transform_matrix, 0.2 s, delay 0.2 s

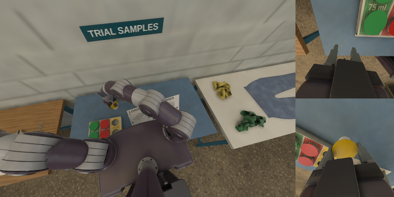R 445 159 128, 1 -1 -100, 62 -78 1, 74. L 186 488 125, 0 0 -100, -26 -97 0, 42. Base. Camera 5 -15 926, 45 -15 -88, -30 -95 0
right matrix: 0.781 0.624 0.007 0.445 0.625 -0.781 -0.008 0.159 0.001 0.011 -1.000 0.128; gripper: 0.074
left matrix: 0.966 -0.260 -0.002 0.186 -0.260 -0.966 -0.004 0.488 -0.001 0.004 -1.000 0.125; gripper: 0.042
base: 0.000 0.000 0.000

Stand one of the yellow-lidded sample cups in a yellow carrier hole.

right matrix: 0.781 0.625 0.002 0.387 0.625 -0.781 0.002 0.189 0.003 0.000 -1.000 0.127; gripper: 0.068
left matrix: 0.966 -0.260 -0.001 0.185 -0.260 -0.966 -0.003 0.488 0.000 0.003 -1.000 0.125
